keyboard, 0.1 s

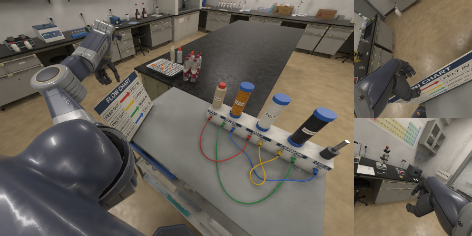R 525 428 -292, 35 84 -42, 17 -50 -85, 15, tips 15 26 124, 15 69 126, 7 43 74, -10 40 66, -22 39 59. L -336 383 646, 25 97 -7, 93 -26 -26, 42, tips 15 -18 124, 21 -75 125, 4 -75 125, -12 -76 122, -28 -78 109. Base. Head 39 46. Camera 690, 0 72 69, 100 0 0

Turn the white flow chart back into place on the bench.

L> d2 f7
